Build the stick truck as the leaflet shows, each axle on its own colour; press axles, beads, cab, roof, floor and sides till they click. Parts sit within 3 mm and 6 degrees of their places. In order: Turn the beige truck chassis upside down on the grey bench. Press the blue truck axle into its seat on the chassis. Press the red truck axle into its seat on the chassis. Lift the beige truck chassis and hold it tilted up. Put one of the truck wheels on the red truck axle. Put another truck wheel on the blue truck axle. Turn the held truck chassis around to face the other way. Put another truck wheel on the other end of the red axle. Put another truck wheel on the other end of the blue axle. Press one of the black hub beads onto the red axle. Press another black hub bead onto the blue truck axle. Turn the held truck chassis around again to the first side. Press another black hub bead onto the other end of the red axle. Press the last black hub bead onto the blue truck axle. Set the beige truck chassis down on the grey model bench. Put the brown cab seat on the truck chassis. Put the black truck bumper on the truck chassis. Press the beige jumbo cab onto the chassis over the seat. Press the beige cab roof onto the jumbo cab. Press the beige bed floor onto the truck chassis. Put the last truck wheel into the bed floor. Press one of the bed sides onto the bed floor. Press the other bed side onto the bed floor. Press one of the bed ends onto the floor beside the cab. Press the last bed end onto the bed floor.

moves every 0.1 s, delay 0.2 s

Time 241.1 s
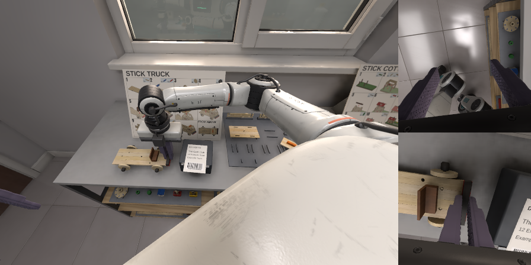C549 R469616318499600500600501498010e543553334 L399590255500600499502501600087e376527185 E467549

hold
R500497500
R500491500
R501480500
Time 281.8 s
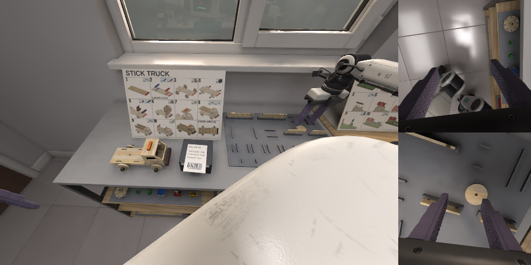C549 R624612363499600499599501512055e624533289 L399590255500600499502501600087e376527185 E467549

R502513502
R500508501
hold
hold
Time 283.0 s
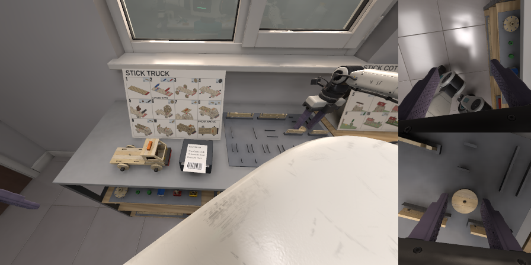C549 R627621364500600500599500510055e623533292 L399590255500600499502501600087e376527185 E467549

hold
R500500500500501500460
R500500500500501500460
R500500500500500500460
hold
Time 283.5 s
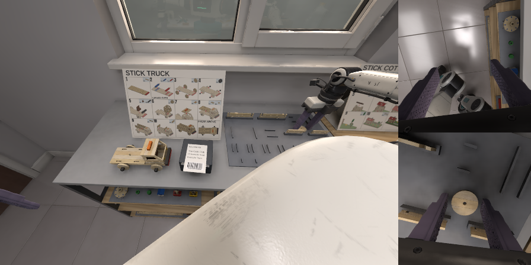C549 R627622364500600500600500510055e623534292 L399590255500600499502501600087e376527185 E467549

R500500500500500500490
R500500500500500500490
R500500500500500500490
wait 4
R500494500
R500486500
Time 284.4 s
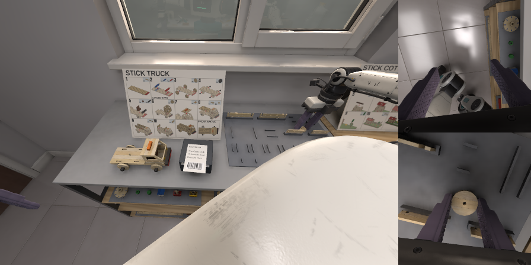C549 R627622364500600500600500510043e623534292 L399590255500600499502501600087e376527185 E467549

R496479499500499500500
R490477497500498500500
R479479495500495500500
R467483493499492500500e503501493
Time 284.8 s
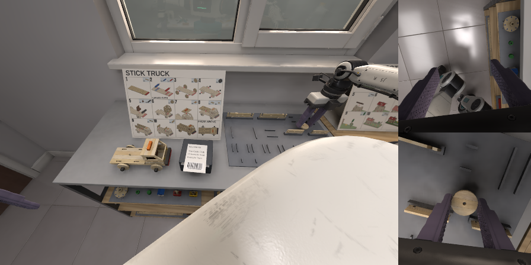C549 R626615364500600500599500511043e624533290 L399590255500600499502501600087e376527185 E467549

R456484491499490500500e502502495
R447482489499488501500e501501497
R443480487499487501500
R442480487500487501500
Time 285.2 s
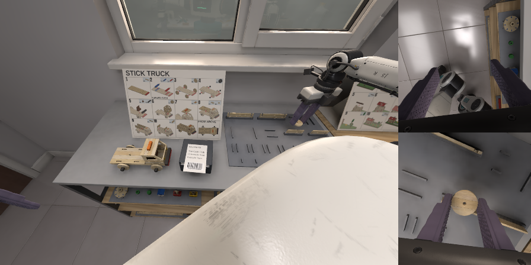C549 R610607360501600500597499523043e625533287 L398590255500600499502501600087e376527185 E467549

R442481487499487501500
R442480488499487501500
R442480488499486501500
R442480487499486501500
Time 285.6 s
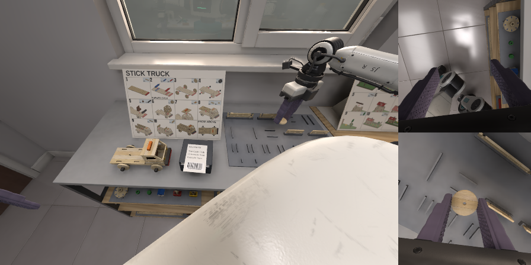C549 R584598354501600500591499542043e624533289 L399590255500600499502501600087e376527185 E467549

R442480487499487500500
R442480488500487500500
R442481488500487501500
R442481487499487501500
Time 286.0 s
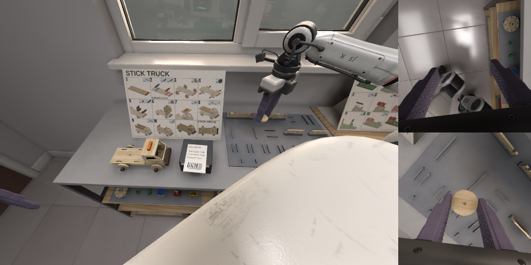C549 R559589349501600500580499560043e618533301 L399590255500600499502501600087e376527185 E467549

R442483487499487501500e463496538 Le500500499
R442488488500486500500e460494535
R441494488500486500500
R440500487500487501500
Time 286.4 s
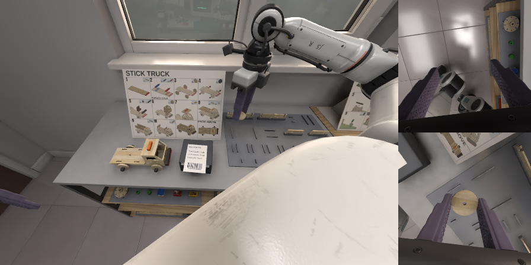C549 R533581343501600500566499575043e604533317 L399590255500600499502501600087e376527185 E467549

R440505487500487501500
R441508487500486501500
R440510487500486501500
R440510487500486501500e446498512
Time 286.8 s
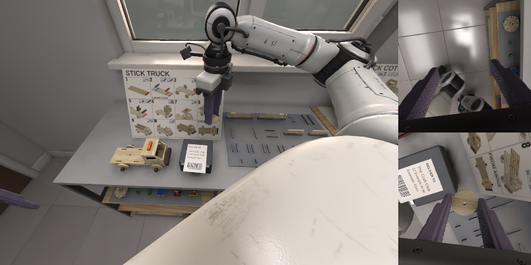C549 R507582337501600500549499587043e582532331 L399590255500600499502501600087e376527185 E467549

R440509487500486501500e445499508
R440508488500486501500e444502503
R440509487500486501500e443501498
R440510488501487501500
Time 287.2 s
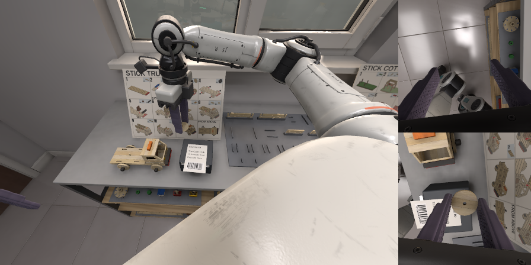C549 R480587330501600499529500596043e557533336 L398591255500600499502501600087e376528185 E467549

R439508488501487502500
R440509488500486502500
R442510489500486501500
R447512490501488501500
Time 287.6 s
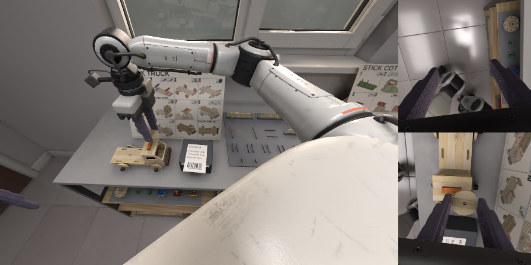C549 R454590324501600499508500600043e530533333 L399590255500600499502501600087e376527185 E467549

R457515492501490502500
R469519495501493502500
R483523498501496501500
R493526501
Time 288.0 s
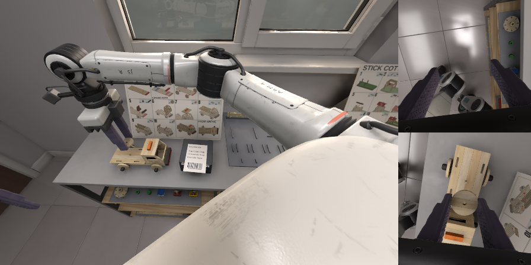C549 R433596319501600500491501600043e509534323 L399590255500600499502501600087e376527185 E467549

R498525502
R500521501
R501514501
R500508500
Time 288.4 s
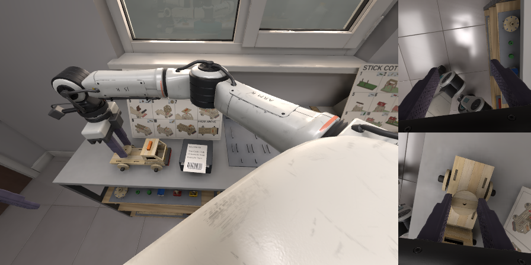C549 R430606319501600500489500599043e504539319 L399590255500600499502501600087e376527185 E467549

R500504500
hold
hold
hold
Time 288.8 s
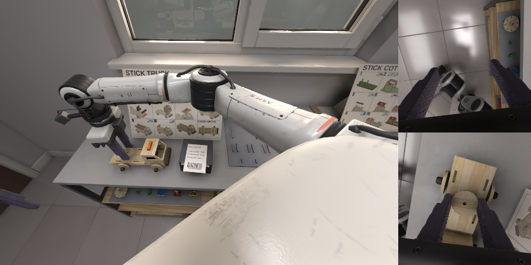C549 R430610319500600501489500599043e505541319 L399590255500600499502501600087e376527185 E467549

hold
R500500501
hold
R500502501
R500503500
R500504500
R500504500
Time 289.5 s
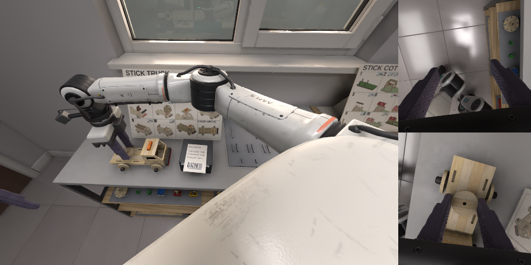C549 R430610319500600500489500599043e505541319 L399590255500600499502501600087e376527185 E467549

R500504500
R500504500
R500504500
R500504500
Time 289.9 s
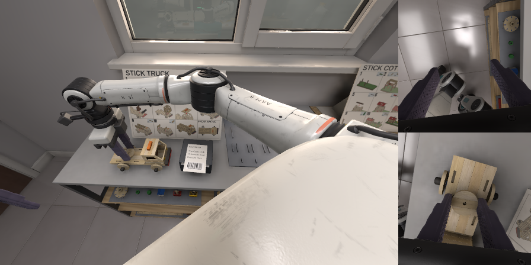C549 R430612319500600500489500599043e505542319 L399590255500600499502501600087e376527185 E467549

R500504500
R500503500
hold
hold
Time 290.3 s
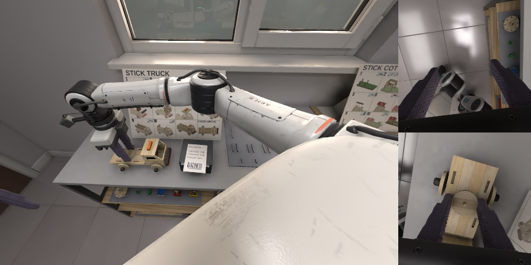C549 R430614319500600500489500599043e505543319 L399590255500600499502501600087e376527185 E467549

hold
R500500500499500500510
hold
hold
hold
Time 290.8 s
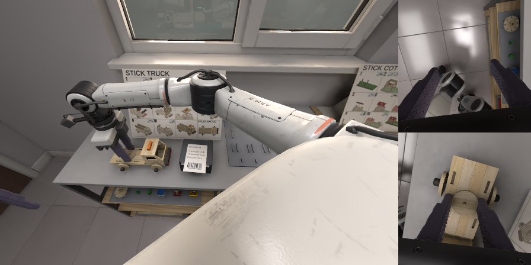C549 R430614319500600500489500599043e505543319 L399590255500600499502501600087e376527185 E467549

hold
hold
R500497500
R500491500
R501481500
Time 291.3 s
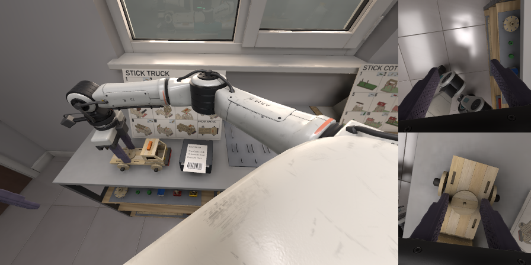C549 R430614319500600500489500599053e505543319 L399590255500600499502501600087e376527185 E467549

R501469501
R506465501
R515467502500500501500
R527474504500501501500
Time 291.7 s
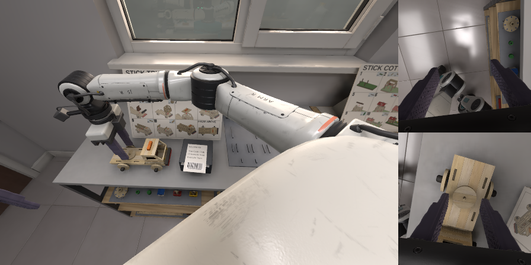C549 R430606319500600500489500599053e505539320 L399590255500600499502501600087e376527185 E467549

R539481507
R548485509500501501500
R555486509
R559487509499502501500
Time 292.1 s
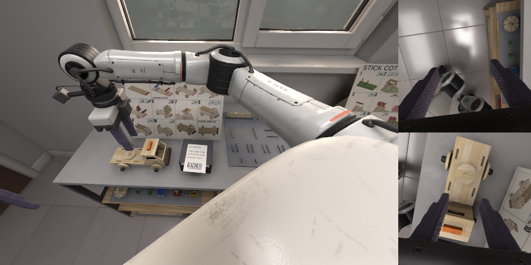C549 R441594321499600500490499599053e517534328 L399590255500600499502501600087e376527185 E467549

R559487510
R559487510499501500466
R559486510499501500500
R559486509499502501500
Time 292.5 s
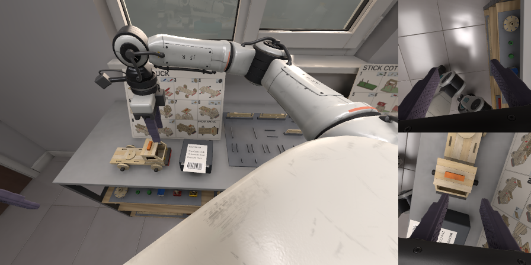C549 R466588326496600501492499600053e542533336 L399590255500600499502501600087e376527185 E467549

R558487510
R557489513499501500500
R554493517499502501500
R551500523
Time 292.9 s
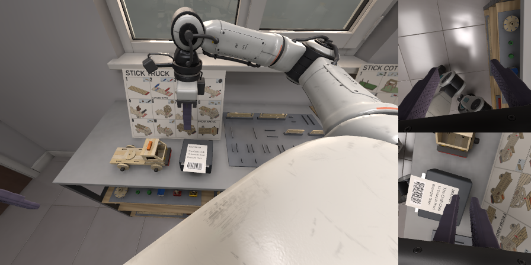C549 R492582330493600501494499600019e569532335 L398590255500600499502501600087e375527185 E467549

R547507530500501500500
R543512537500502501500
R540516541499502501500
R539518542500502501500
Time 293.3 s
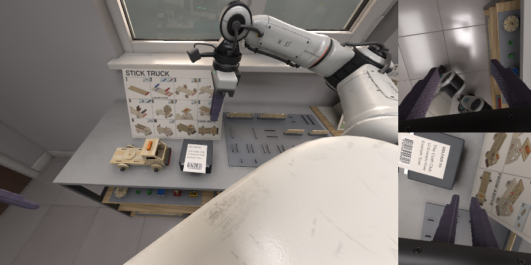C549 R514581341491600500496499600019e591534326 L399590255500600499502501600087e376527185 E467549

R539518543501502501500
R539518543500502501500
R539518543500502502500
R537518541
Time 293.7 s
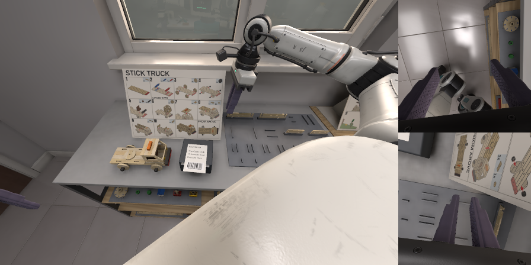C549 R532588359489599500499500600019e601536320 L399590255500600499502501600087e376527185 E467549

R533517537501502501500e500500501
R525518530e498501501
R517520521e498503501
R509523512501500500500e498502502
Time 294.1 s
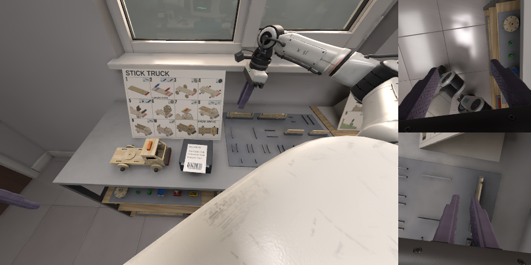C549 R548596377486599499502501600019e603537318 L398590255500600499502501600087e376527185 E467549

R503523505e500504499
R500518501
R500513500
R500507500
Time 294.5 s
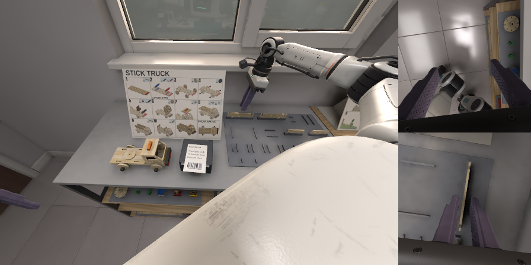C549 R553606383486599500502501600019e602538319 L399590255500600499502501600087e376527185 E467549

hold
hold
hold
R499503500
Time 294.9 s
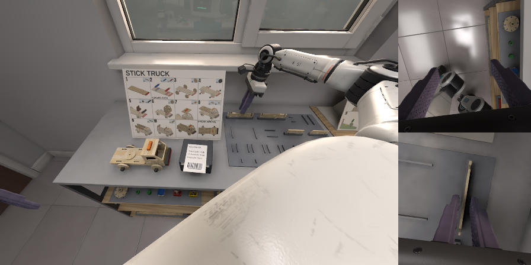C549 R553610383486599500502500600019e602539319 L399590255500600499502501600087e376527185 E467549

R499507500
R500512500
R500515500500501500500
R499513500
R499508500
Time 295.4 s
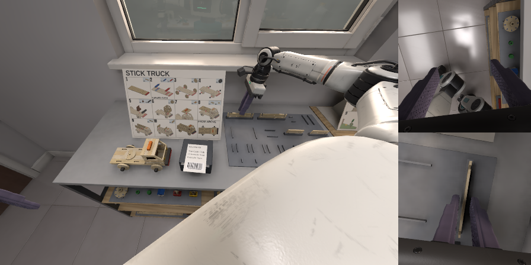C549 R553613383486599500502500600019e601540319 L399590255500600499502501600087e376527185 E467549

R500504500
hold
hold
R500500500501500500481
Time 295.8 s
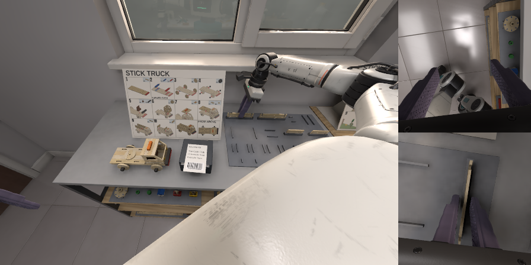C549 R553617383486599500503500600019e601541319 L399590255500600499502501600087e376527185 E467549

hold
R500500500500500500500
hold
hold
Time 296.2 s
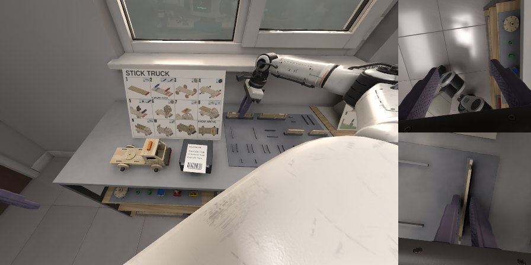C549 R553617383486599501503499600006e601541319 L399590255500600499502501600087e376527185 E467549

hold
R500496500
R500492500
R500484500
R500478499
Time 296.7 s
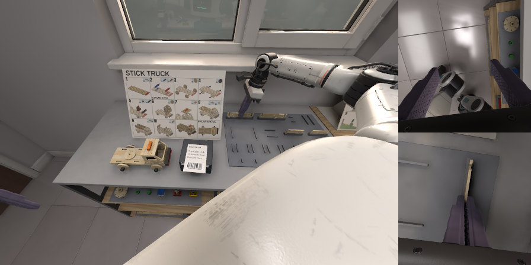C549 R553616383486599501503500600003e601541319 L399590255500600499502501600087e376527185 E467549

R500474493
R499473486
R498475473
R496477461
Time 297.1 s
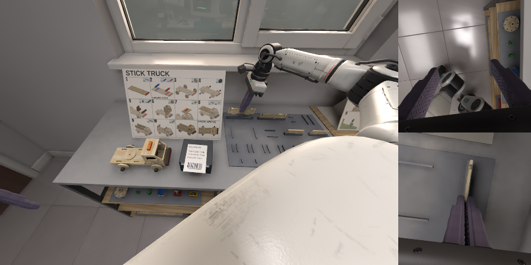C549 R553607382486599501503500600003e603539318 L399590255500600499502501600087e376527185 E467549

R493480452
R488482450
R477486456
R465491465498499500500
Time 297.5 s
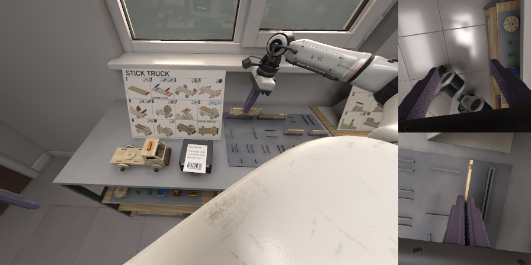C549 R551597366486599502503499600003e611535310 L399590255500600499502501600087e376527185 E467549

R452496476
R443499485
R439501489e463504535
R438501491e457502534
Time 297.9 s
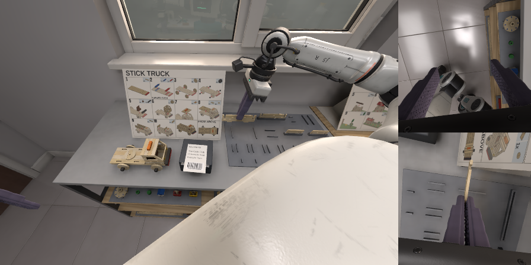C549 R536593351486599501503500600003e610535312 L399590255500600499502501600087e376527185 E467549

R437500491e454503531
R437501491e449504528
R438501491501499501500e448503523
R438500490e444500519
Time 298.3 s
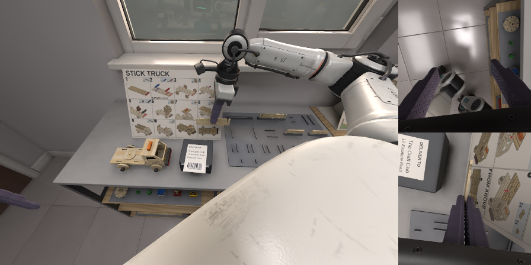C549 R509593346487599500503500600003e590537327 L399590255500600499502501600087e376527185 E467549

R438499489
R439497488
R440493487
R440491485
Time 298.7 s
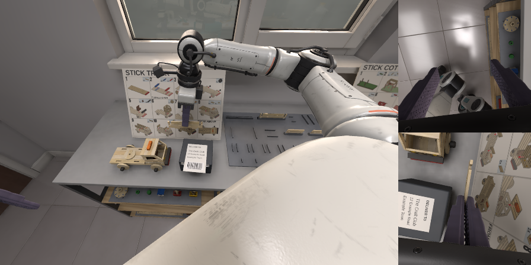C549 R482592341487599500502500600003e565537335 L399590255500600499502501600087e376527185 E467549

R440489484
R441488483500500501500
R445490483
R450494485
